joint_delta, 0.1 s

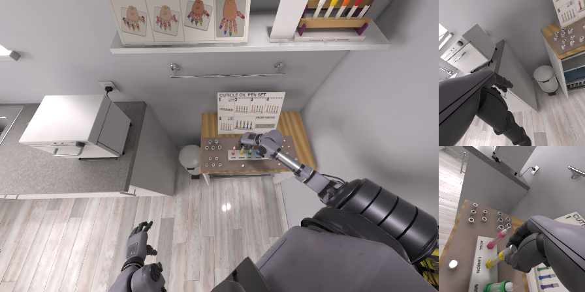R joints -18 30 105 41 -47 -22, 383 -377 140, 4 0 -100, 92 40 4, 7, tips 15 37 123, 22 62 125, 5 56 124, -12 43 56, -28 40 51. L joints -31 7 135 12 -68 -11, 300 260 229, 0 0 -100, -97 26 0, 96, tips 15 12 123, 26 -105 124, 5 -106 125, -16 -106 122, -40 -102 103. Torso joints 651. Base. Camera 206 -37 960, 31 -25 -92, -63 -78 0

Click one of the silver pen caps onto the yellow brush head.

R504505498516493488493t500499500i500499500m500500499r500500500l500500501 L500501501500500501500t500500500
